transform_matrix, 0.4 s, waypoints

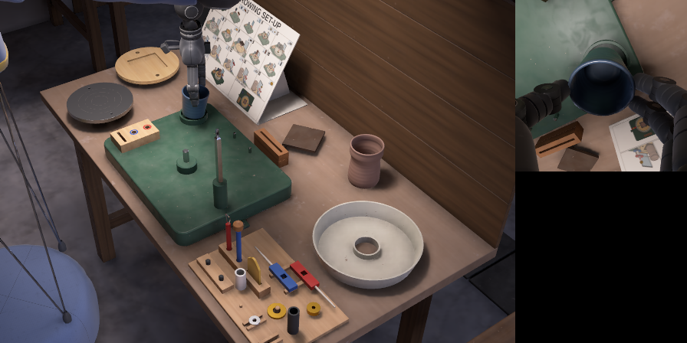R 638 -222 912, 0 -2 -100, 55 84 -2, 71, tips 0 -48 177, 15 46 178, -15 45 179. Base. Camera -169 -1779 2106, 41 63 -65, 84 -55 0
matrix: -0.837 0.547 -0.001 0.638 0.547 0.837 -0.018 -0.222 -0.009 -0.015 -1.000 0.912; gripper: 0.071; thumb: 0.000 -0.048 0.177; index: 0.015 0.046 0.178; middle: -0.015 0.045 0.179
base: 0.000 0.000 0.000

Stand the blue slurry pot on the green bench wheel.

matrix: -0.637 0.768 -0.056 0.677 0.771 0.635 -0.053 -0.289 -0.005 -0.077 -0.997 0.936; gripper: 0.055; thumb: 0.000 -0.024 0.172; index: 0.015 0.029 0.176; middle: -0.015 0.029 0.176
